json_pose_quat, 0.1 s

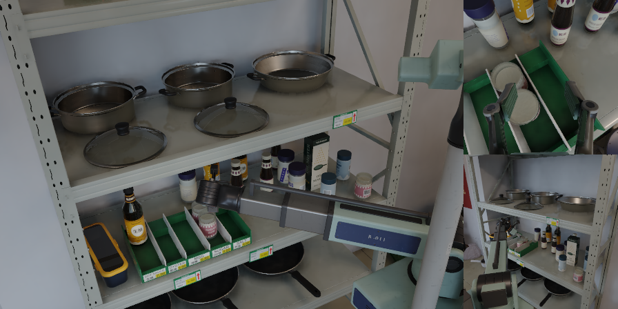R 641 413 144, 65 -37 -67, -49 -87 0, 67. Base. Camera -533 889 1075, 78 -36 -51, -44 -89 -5
{"arm": {"position": [0.641, 0.413, 0.144], "rotation": [0.103, 0.884, -0.233, 0.392], "gripper": 0.067}, "base": [0.000, 0.000, 0.000]}

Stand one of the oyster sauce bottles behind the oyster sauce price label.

{"arm": {"position": [0.668, 0.343, 0.156], "rotation": [0.139, 0.845, -0.260, 0.446], "gripper": 0.064}}
